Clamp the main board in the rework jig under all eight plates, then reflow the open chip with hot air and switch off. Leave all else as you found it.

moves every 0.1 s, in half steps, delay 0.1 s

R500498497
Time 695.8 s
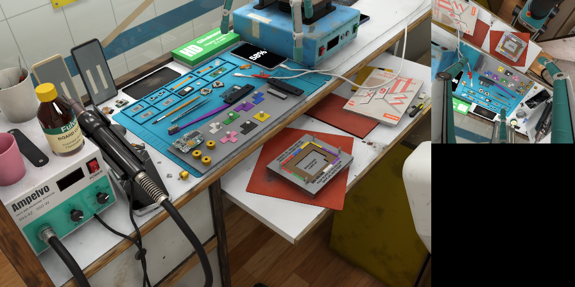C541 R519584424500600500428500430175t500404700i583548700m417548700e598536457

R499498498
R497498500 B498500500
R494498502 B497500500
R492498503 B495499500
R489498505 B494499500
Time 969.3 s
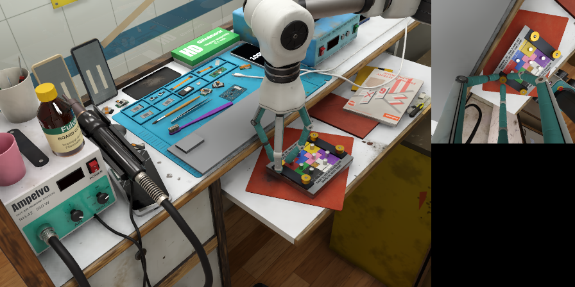C541 R520645404501600500581499441022t500483699i515509699m485508699e599580443

R500498497500348500500e498510501
R500498497500350500500i501500500
R500498497500350500500
R500496497500350500500
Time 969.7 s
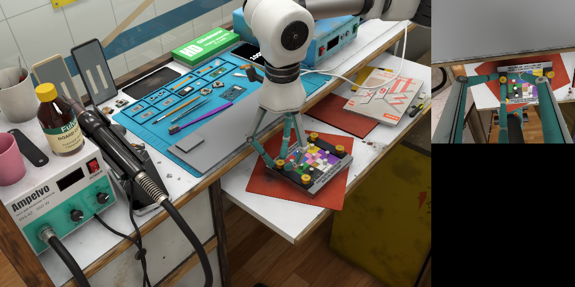C541 R520645404501600500597499523023t500482700i515509699m485509699e598582443

R499498498500350500500
R499498498500350500500
R500498497500350500500e501510502
R500498497500350500500
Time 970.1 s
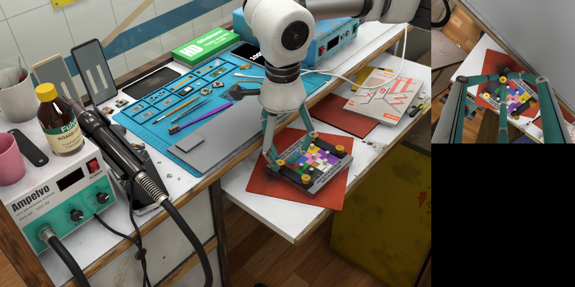C541 R520645404500600500546500589024t500482700i516509699m485509699e598584443

R500498497500350500500
R500498497499350498500
R500498497499348498500
R500498497499348498500
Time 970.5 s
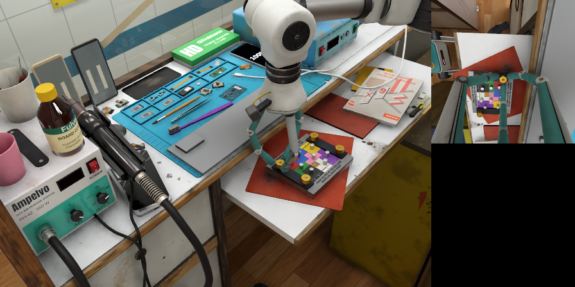C541 R520645404500600500472500596024t500482700i516509699m485509699e598585443

R500498497500350500500e501506502
R499500498500350500500
R499502498500358500500
R500502497500398500500
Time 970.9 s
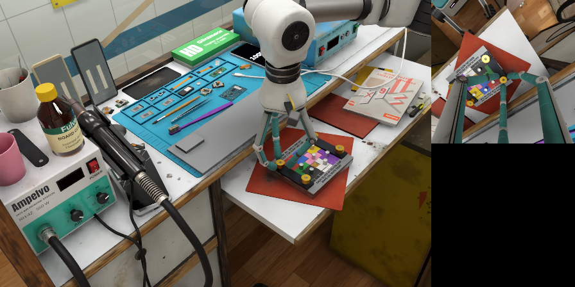C541 R520645404500600500405500531024t500482700i516509699m485509699e598586443

R500502497500444500500
hold
R500498497500494500500
Rm499500501
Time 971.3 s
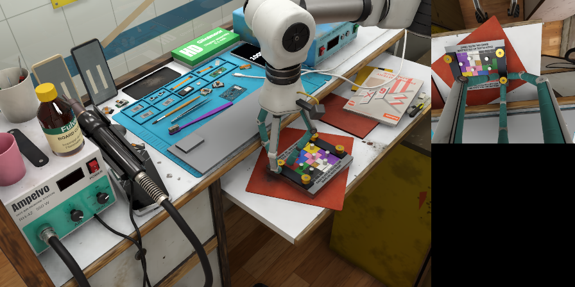C541 R520645404500600500401500487023t500482700i516509699m485509699e598587444

hold
R499498498500512500500t500505500i496499500m504498500
R499498498500532500500
R499498498500564500500i497498501m504498500
